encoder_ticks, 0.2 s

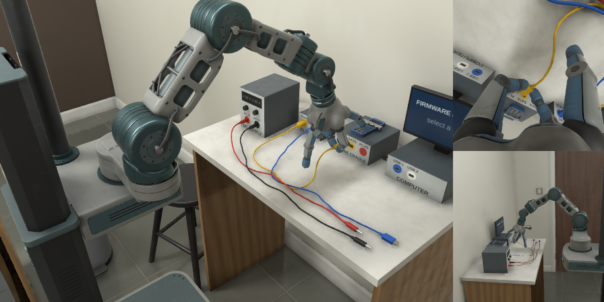R joints 92 -88 37 91 2 32 -81, 575 -217 88, 34 -5 -94, 25 97 4, 9, tips 0 -13 156, 99 0 155, 0 16 158, -97 0 156. Torso joints 581. Base. Camera -217 -859 701, 47 71 -53, 81 -58 -5
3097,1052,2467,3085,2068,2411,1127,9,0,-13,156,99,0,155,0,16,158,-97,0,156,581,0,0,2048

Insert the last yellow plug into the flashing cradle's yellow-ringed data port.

3058,1087,2490,3051,2041,2447,1045,0,0,22,129,99,0,156,0,-37,107,-97,0,156,581,0,0,2048
